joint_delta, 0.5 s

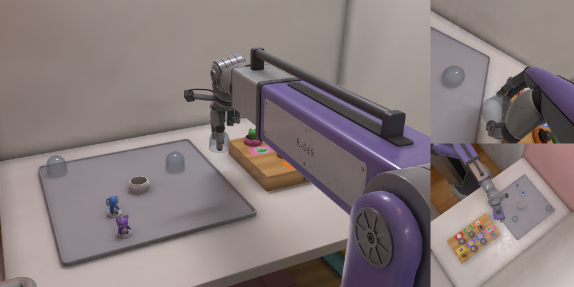R joints 41 87 113 -12 -52 20, 572 -473 110, 0 0 -100, 55 -84 0, 42, tips 16 15 122, 24 73 123, 6 72 123, -8 28 65, -17 31 57. Torso joints 641. Base. Camera 60 447 605, 44 -78 -43, -87 -49 0

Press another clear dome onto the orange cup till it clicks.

R617519504586497351485t501514498i499497500m500490497r500501498l500500501 B500500500
